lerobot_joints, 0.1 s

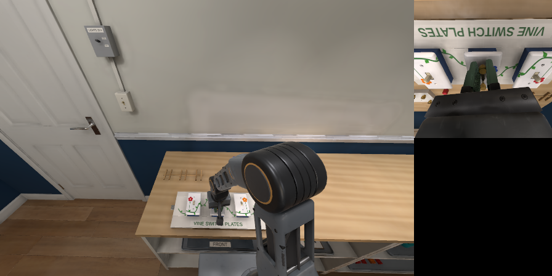R joints -22 17 135 0 28 -168, 353 118 74, 0 0 -100, -16 99 0, 14. Torso joints 488. Base. Camera 27 167 731, 80 0 -60, 1 -100 0
{"j1.pos": -21.8, "j2.pos": 16.9, "j3.pos": 134.9, "j4.pos": 0.3, "j5.pos": 28.4, "j6.pos": -167.7, "grip.pos": 14, "t1.pos": 488.4, "forward.pos": 0.0, "left.pos": 0.0, "turn_left.pos": 0.0}

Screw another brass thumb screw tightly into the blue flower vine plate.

{"j1.pos": -21.8, "j2.pos": 17.0, "j3.pos": 134.9, "j4.pos": 0.3, "j5.pos": 28.4, "j6.pos": -165.7, "grip.pos": 0, "t1.pos": 488.4, "forward.pos": 0.0, "left.pos": 0.0, "turn_left.pos": 0.0}
